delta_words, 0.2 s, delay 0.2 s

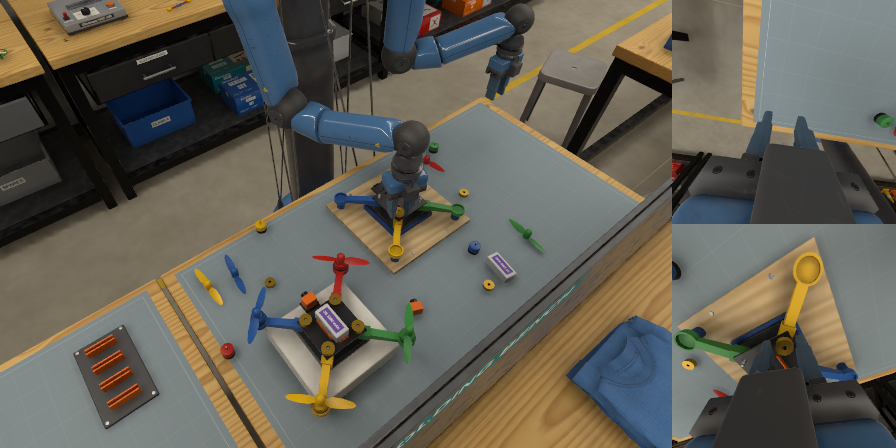R 155 838 710, 0 100 0, -94 0 -34, 33. L 478 810 1148, 0 100 0, -79 0 -62, 33. Base. Camera 1720, 0 78 62, 100 0 0

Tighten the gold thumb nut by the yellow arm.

R up 1 ccw 49 L right 0 B500500500
